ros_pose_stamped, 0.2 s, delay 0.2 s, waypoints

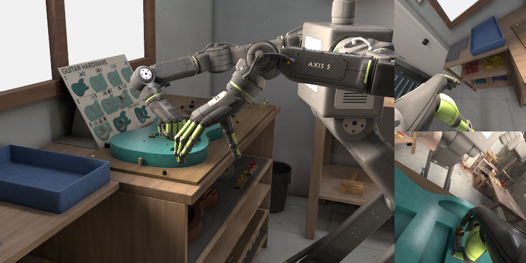R 507 -66 52, -1 0 -100, -83 56 1, 14, tips 17 27 107, 17 67 108, 7 44 74, -10 40 66, -22 39 59. L 419 421 184, 0 0 -100, -99 -11 0, 96, tips 15 12 123, 21 -106 124, 4 -106 125, -13 -107 122, -28 -104 102. Base. Camera 468 1281 496, -3 -96 -29, -100 3 1
right_pose: {position: {x: 0.5072, y: -0.0656, z: 0.0518}, orientation: {x: 0.469, y: -0.883, z: -0.002, w: 0.002}}
right_gripper: {position: 0.0137}
right_thumb: {thumb_x: 0.0175, thumb_y: 0.0267, thumb_z: 0.1066}
right_index: {index_x: 0.0174, index_y: 0.0671, index_z: 0.1080}
right_middle: {middle_x: 0.0066, middle_y: 0.0436, middle_z: 0.0735}
right_ring: {ring_x: -0.0103, ring_y: 0.0400, ring_z: 0.0658}
right_little: {little_x: -0.0215, little_y: 0.0393, little_z: 0.0592}
left_pose: {position: {x: 0.4186, y: 0.4208, z: 0.1842}, orientation: {x: 0.747, y: -0.665, z: -0.001, w: 0.000}}
left_gripper: {position: 0.0960}
left_thumb: {thumb_x: 0.0150, thumb_y: 0.0120, thumb_z: 0.1231}
left_index: {index_x: 0.0211, index_y: -0.1057, index_z: 0.1242}
left_middle: {middle_x: 0.0040, middle_y: -0.1062, middle_z: 0.1253}
left_ring: {ring_x: -0.0125, ring_y: -0.1069, ring_z: 0.1215}
left_little: {little_x: -0.0281, little_y: -0.1044, little_z: 0.1022}
base: {forward: 0.0000, left: 0.0000, turn_left: 0.000}

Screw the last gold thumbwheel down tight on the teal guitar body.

right_pose: {position: {x: 0.5079, y: -0.0657, z: 0.0519}, orientation: {x: 0.466, y: -0.885, z: 0.002, w: 0.002}}
right_gripper: {position: 0.0090}
right_thumb: {thumb_x: 0.0175, thumb_y: 0.0317, thumb_z: 0.1066}
right_index: {index_x: 0.0174, index_y: 0.0621, index_z: 0.1080}
right_middle: {middle_x: 0.0066, middle_y: 0.0436, middle_z: 0.0745}
right_ring: {ring_x: -0.0104, ring_y: 0.0400, ring_z: 0.0658}
right_little: {little_x: -0.0212, little_y: 0.0393, little_z: 0.0594}
left_pose: {position: {x: 0.4186, y: 0.4206, z: 0.1842}, orientation: {x: 0.747, y: -0.665, z: -0.004, w: -0.001}}
base: {forward: -0.0002, left: -0.0004, turn_left: 0.000}
